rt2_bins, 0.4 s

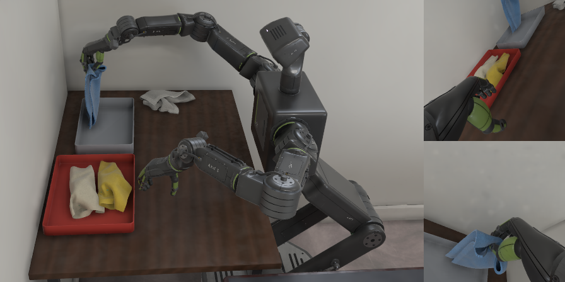R 663 -337 1016, 16 -4 -99, 96 -21 16, 0, tips 15 46 122, 24 58 126, 3 58 125, -13 52 122, -27 53 109. L 431 200 903, 0 -6 -100, -85 53 -3, 64, tips 15 -7 124, 21 -86 125, 4 -86 125, -13 -87 121, -28 -89 109. Base. Camera 481 1466 1935, -13 -82 -56, -99 11 6

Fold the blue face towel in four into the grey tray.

0 106 127 105 128 128 130 255 128 128 128 128 128 128 128 128 128 128 128 128 128 128 128 128 128 128 128 128 128 84 128 128 128 128 128 128 128 128 128 128 128 128 128 128 128 128 128 128
